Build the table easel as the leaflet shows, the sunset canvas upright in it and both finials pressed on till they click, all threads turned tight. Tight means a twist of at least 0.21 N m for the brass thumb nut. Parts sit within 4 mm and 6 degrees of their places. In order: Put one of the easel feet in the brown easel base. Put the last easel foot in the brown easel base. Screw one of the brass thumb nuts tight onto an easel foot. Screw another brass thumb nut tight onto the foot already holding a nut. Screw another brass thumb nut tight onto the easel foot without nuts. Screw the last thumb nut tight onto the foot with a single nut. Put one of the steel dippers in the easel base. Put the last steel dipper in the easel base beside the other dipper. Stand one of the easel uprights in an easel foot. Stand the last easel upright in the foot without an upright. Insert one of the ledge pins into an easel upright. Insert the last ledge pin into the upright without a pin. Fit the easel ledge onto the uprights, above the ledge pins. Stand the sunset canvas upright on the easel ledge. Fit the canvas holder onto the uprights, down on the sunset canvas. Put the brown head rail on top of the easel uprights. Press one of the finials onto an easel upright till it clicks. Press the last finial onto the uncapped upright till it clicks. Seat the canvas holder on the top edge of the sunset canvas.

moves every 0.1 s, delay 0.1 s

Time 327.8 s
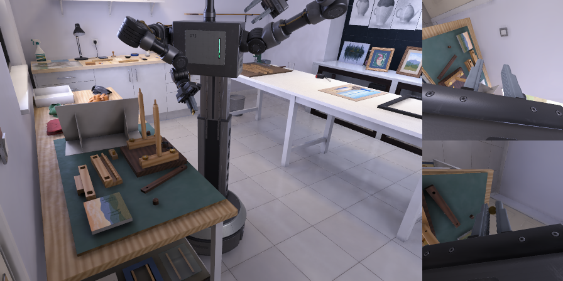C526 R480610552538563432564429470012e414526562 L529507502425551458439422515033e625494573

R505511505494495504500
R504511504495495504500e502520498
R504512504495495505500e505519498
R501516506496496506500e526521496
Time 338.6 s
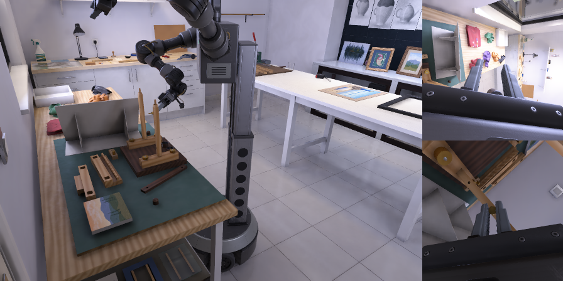C526 R421631600444550433544450426012e404558653 L381507544434551556493422562033e481494479

R501503497495507492500
R502506494490514484500
R503508492487519478500
R504509491484523474500
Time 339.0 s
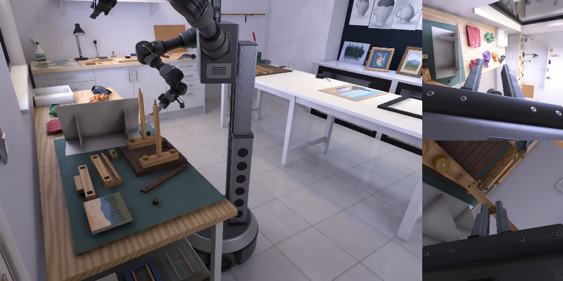C526 R421632599444551435533442426012e404560655 L382507544434551556493422562033e481494478

R504508492482524472500
R505508493481525471500
R506506492481525471500
R505507493482525472500
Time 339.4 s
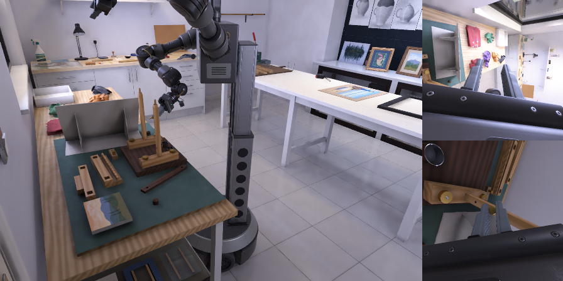C526 R423635596444558441486423438012e404566661 L381506544434551555493422562033e481494478

R505505494481525472500
R505504494480525473500
R505504495481525472500
R506503495481525473500
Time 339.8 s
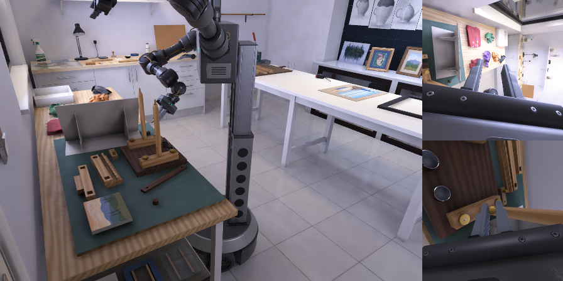C526 R424638593447564444440425470012e406578672 L381506544434551556493422562033e481494478

R506502496481526472500e524547533
R505501497481526473500
R505501498481526473500
R504499497481526473500
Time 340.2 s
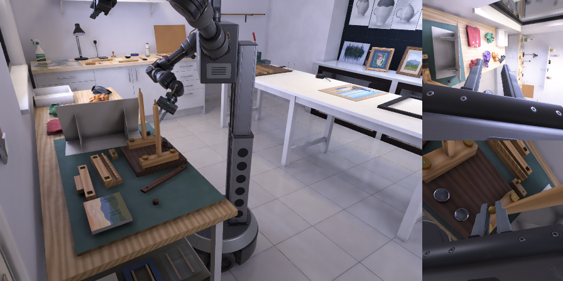C526 R426640591454570445414451511012e414595684 L381507544434551556493422562033e481494478

R505500497481526473500
R504500498482526472500
R504499499482526473500
R503500500482526473500
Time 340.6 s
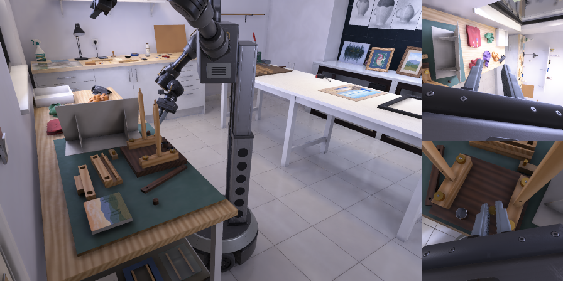C526 R428640590461572442415496553012e430612692 L381507544434551556493422562033e481494478

R502499500482526473500e534524511
R502499500482526472500
R502499500482526472500
R501499500482527473500
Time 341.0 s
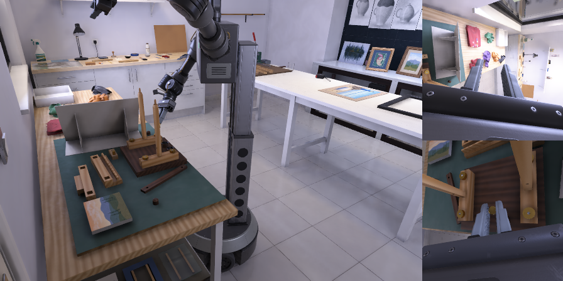C526 R429640590467572439439533572012e440619694 L381506544434551556493422562033e481494478

R501499501482527472500
R500499502482526472500
R500499502482526472500
R500500502483526472500
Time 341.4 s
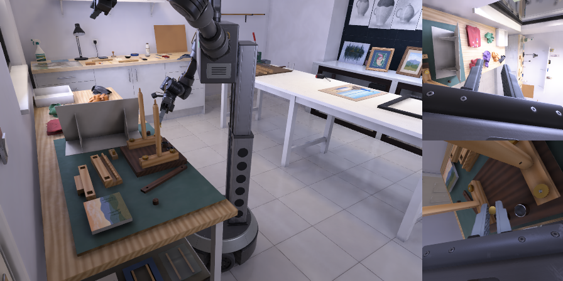C526 R429640590470568433485565574012e452625697 L382507544434551556493422562033e481494478

R499501503483526472500
R498501503483526472500
R498502504482526472500
R497502504482526472500
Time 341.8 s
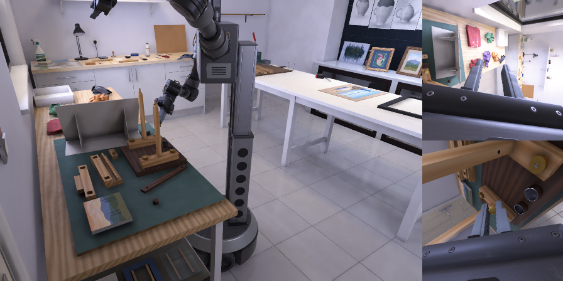C526 R429640591472564429534576555012e464629699 L381507544434551556493422562033e481494478

R497503505482526472500
R497503505483526472500
R497504505482526472500
R496505505482526473500
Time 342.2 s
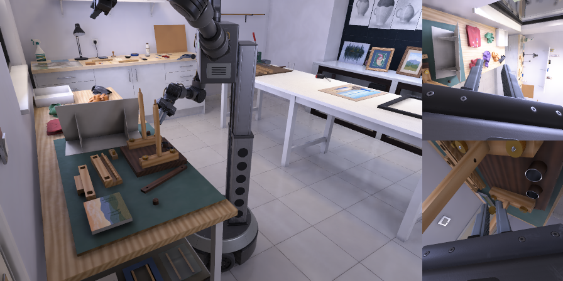C526 R428641593469558424575564519012e477631699 L381506544434551556493422562033e481494478

R495507506482526473500
R495508506482526473500
R495510506482526472500e539500485
R494511507482527472500e540499482
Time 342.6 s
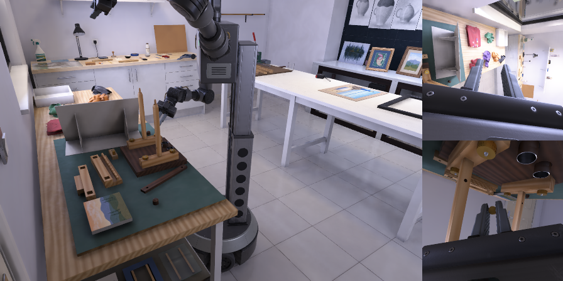C526 R426644595463552423592532478012e490632697 L382506544434551556493422562033e481494478

R494512507482527473500e538498481
R494514507482528474500
R494515508482528474500
R494516508483527475500
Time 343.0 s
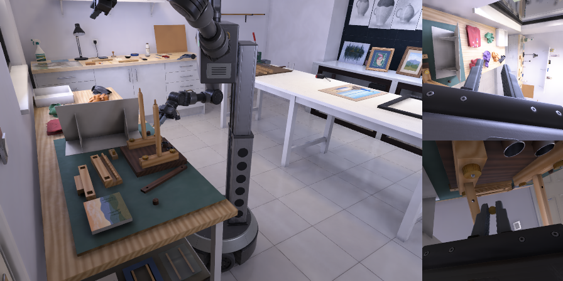C526 R423648597455549426582490443012e504632690 L381507544434551556493422562033e481494478

R494517508484525477500
R495514506487520482500
R497510504491514488500
R499505502496508494500
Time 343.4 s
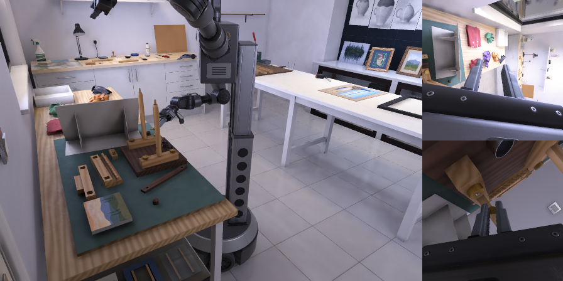C526 R421655600446549432549453427012e515629681 L382506544434551556493422562033e481494479

R500502501
hold
hold
hold
hold
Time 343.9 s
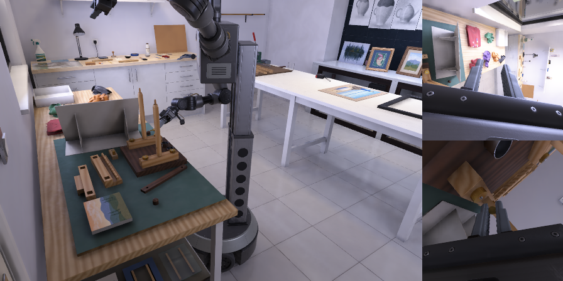C526 R421656601444550434544450425012e517629679 L381506544434551555493422562033e481494479

R499499501
hold
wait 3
R499500500
R498500499
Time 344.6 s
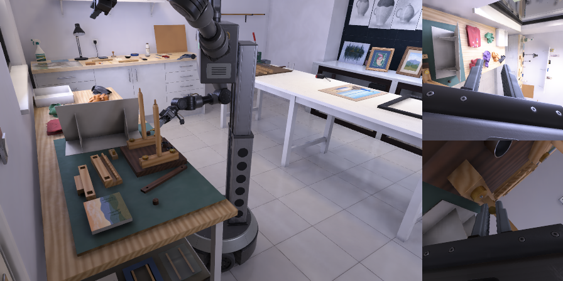C526 R421656601444550434544450425012e516629680 L381506544434551555493422562033e481494479

R497500498
R496500497
R495500497
R495499497
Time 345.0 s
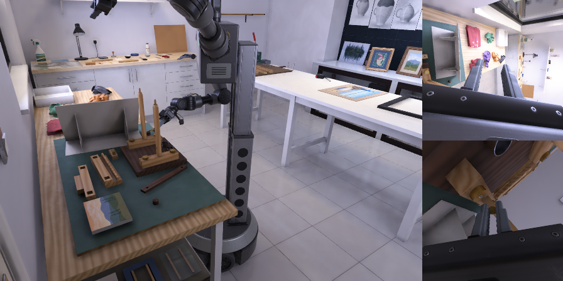C526 R420656600444550434544450425012e515629679 L381506544434551555493422562033e481494479

R495499497
R495499497
R495500497
R495500497
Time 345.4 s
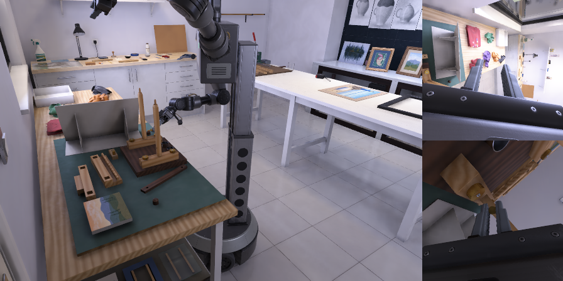C526 R417655599444550434544450425012e513629677 L381506544434551555493422562033e481494479

R495500498
R495500498
R495500497
R495500497
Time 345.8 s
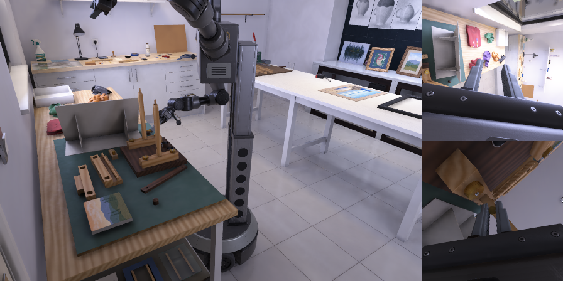C526 R416656598444550434544450425012e512630677 L381507544434551555493422562033e481494479

R495500497
R495500497499500499500
R495500497
R495500497
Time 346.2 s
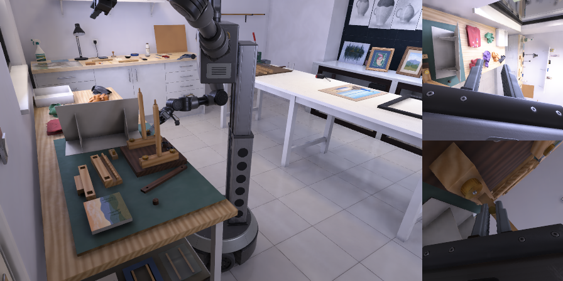C526 R414656597444550433544450426012e509630675 L382506544434551555493422562033e481494479

R495500497
R495500497
R495500498
hold
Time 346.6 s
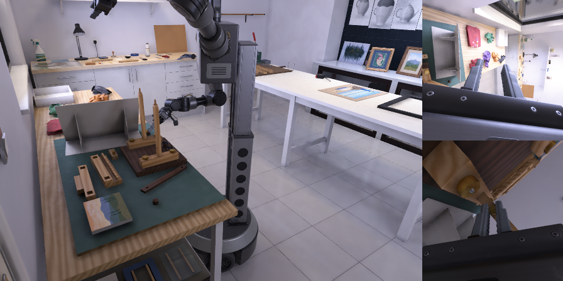C526 R412656595445550433544449426012e507630674 L382506544434551555493422562033e481494479

R498500500
R500500501
hold
R500500500
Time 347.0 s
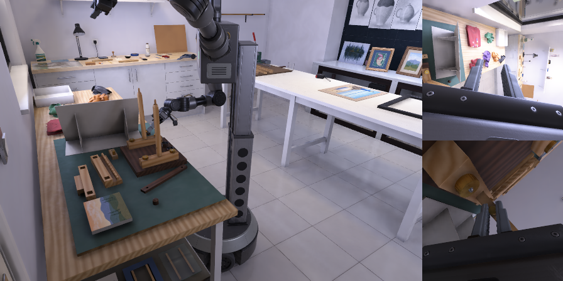C526 R412655595445550433544449426012e507630674 L382506544434551555493422562033e481494479

hold
hold
hold
R500500500500500500515
hold
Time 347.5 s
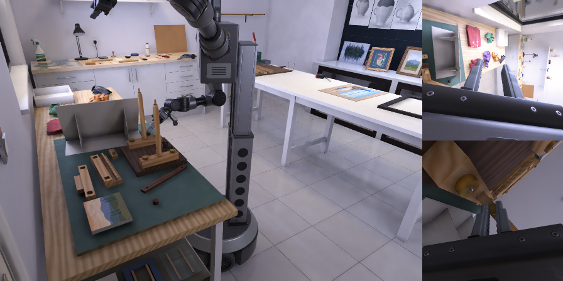C526 R412655595445550433544449426012e507630674 L382506544434551556493422562033e481494479

hold
hold
hold
R500500501
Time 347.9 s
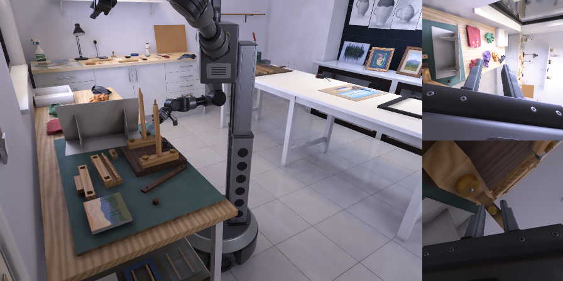C526 R412655595445550433544449426027e507630674 L381506544434551556493422562033e481494479

R501499502
R504496506
R509492511
R514487517
R516486519
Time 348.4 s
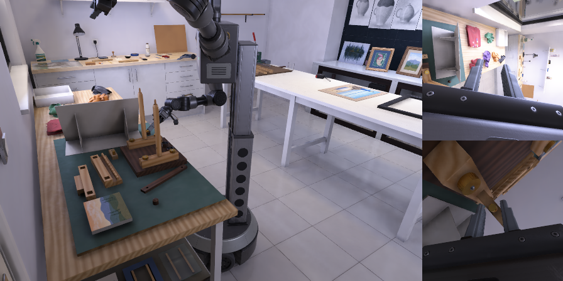C526 R413654597445550433544449426027e509630676 L381507544434551556493422562033e481494479

R514488517
R509492511
R504496505
hold
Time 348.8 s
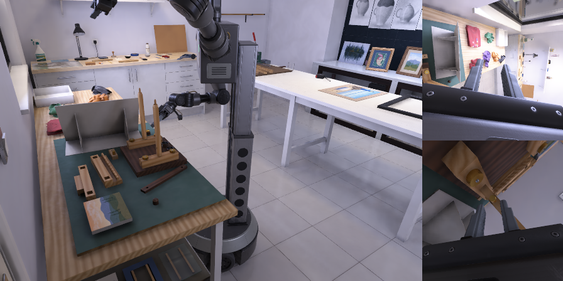C526 R418649604445550433544449426027e514629681 L382506544434551556493422562033e481494478

hold
hold
R504492504497496503500 L500509502498501501506
R510483508494491506500 L500520503496503502500
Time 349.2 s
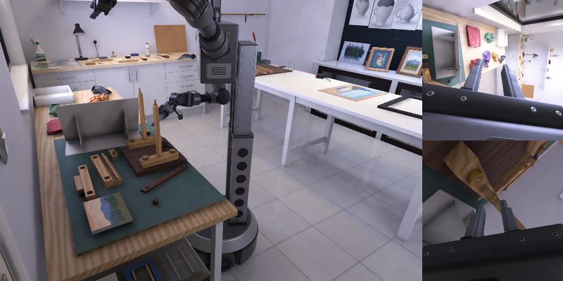C526 R418649604445549433544449426027e514630683 L381507544434551555493422562033e481494478

R517469515488484510500 L499539505494506503500
R523458520483479514500 L498552506491508504500
R527449524479476518500 L498564507489510505500e493521492
R528444525477475522500 L498567507489510506500e493520493
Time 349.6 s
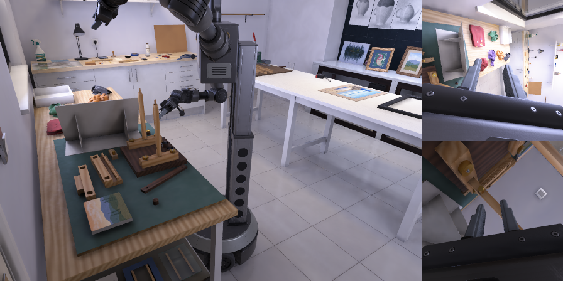C526 R424639608452534419561447442027e509630699 L381519545436553556499427568039e480499476

R526442526476477525500 L499569507489511506500e490521494
R522441527476480528500 L500570506489511506500e486525495
R514442527477483531500 L500570506489511506500e484529495
R506444527479487533500 L499570506489511506500
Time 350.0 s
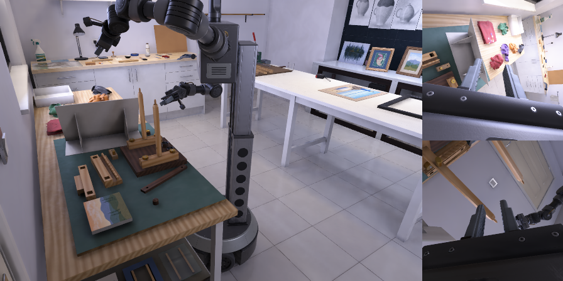C526 R434618618474496403588459478027e502627721 L381545548440556557515439577039e476507474

R497445527482490536500 L498570507489511506500
R489447528484493537500 L498569507489512506500e480530500
R479449529489496539500 L499569507490512506500e479531502
R470451529493500539500 L499569507490512506500e478529504
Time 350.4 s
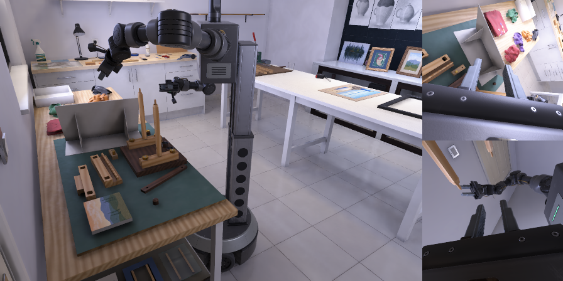C526 R434597628497467406600499498027e489624729 L380571551444560557532452582039e468517474

R463452527498502538500 L498569507490512506500e478532505
R458453526502504537500 L499570507490512506500
R455455526507505535500 L499570506490512506500
R454457525510506532500 L499569506491512507500
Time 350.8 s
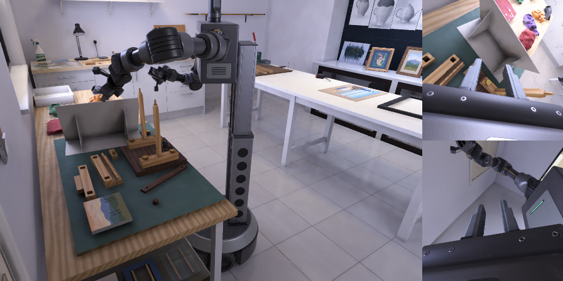C526 R421579639514466407588547496027e466617736 L380598554448564557548466581039e460530475

R454456525513508530500 L499569507491512507500
R455455525515509529500 L500570507491512507500
R456454525517510528500 L499569507491513506500
R457453525519510527500 L499569506491513506500
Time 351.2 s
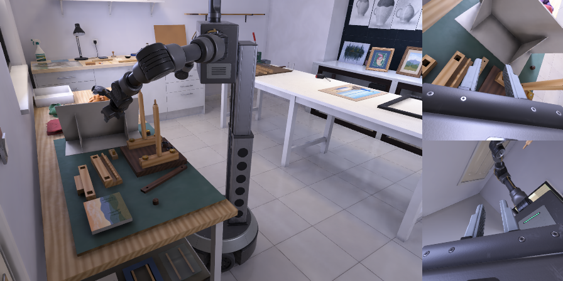C526 R403563648515487402562579499027e444599746 L379624556452566558563480575039e451543480

R458451527521511526500 L498569507491513506500
R460451528522512524500 L498567507492512506500
R463448529522514524500 L497561509493510505500
R466446530523514525500e484417514 L495552511494508504500
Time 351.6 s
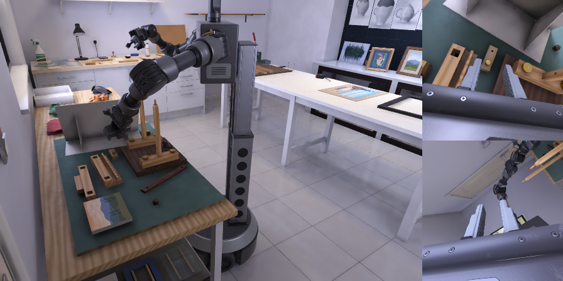C526 R385543659498520402530594518027e427564755 L378654559458570558577495563039e441562491

R471446531523515524500e490418511 L494535511497505503500
R473444532524516524500e499416510 L494521509
R478445532524516523500e507419508 L497509505
R482445531523516523500e514423506
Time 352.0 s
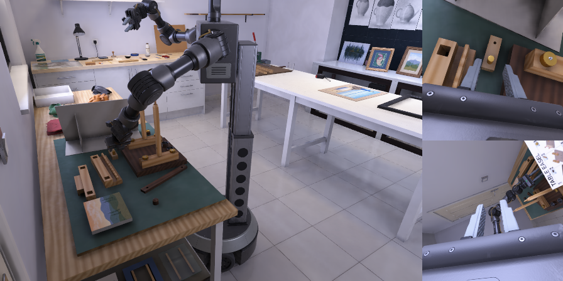C526 R374523671470543415506590543027e426534759 L376666563459570558581499558039e437569498

R487455526518513519500e515440503
R491467519513510514500e513458501
R495483510507506507500e508476500 L499500500499500500500
hold
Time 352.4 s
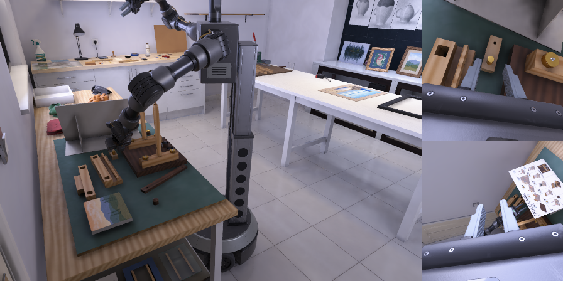C526 R370508679449550430495580560027e430518760 L376667563459570558581500558039e437569498

hold
hold
hold
hold
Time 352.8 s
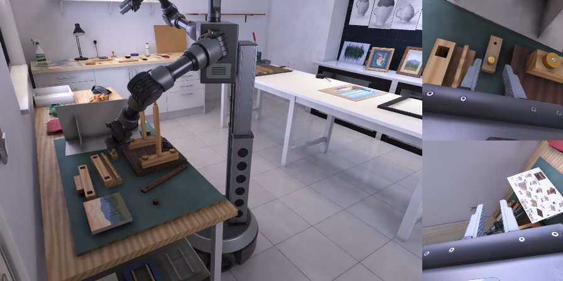C526 R369506680446550433495578563027e431515760 L376667564459571557581500558039e437569498

hold
R501500499 L501499499
hold
hold
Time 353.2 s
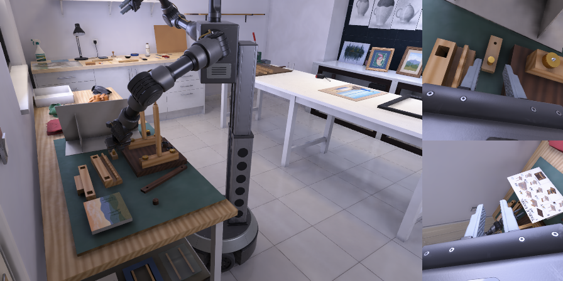C526 R369506680446550433495578562027e431515760 L376667563459571557581500558039e437569498

hold
L499501501
L497503502
L494507505
L492510507
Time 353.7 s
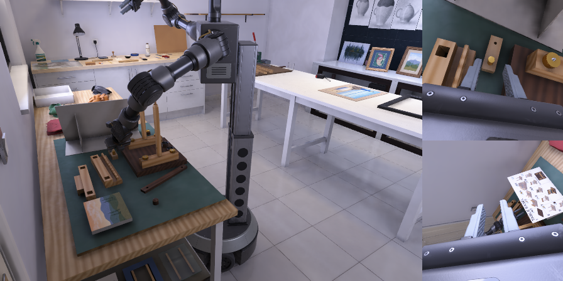C526 R369506680446550433495578562027e431515760 L376667564459571557581500558039e437570499

L492512510
L493513510
L495510508
L496507506
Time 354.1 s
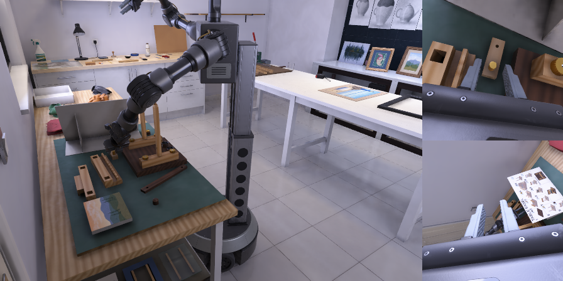C526 R369506680446550433495578562027e431515760 L372672567459571558581500558039e434574504

hold
hold
hold
L500500500500500500460
hold
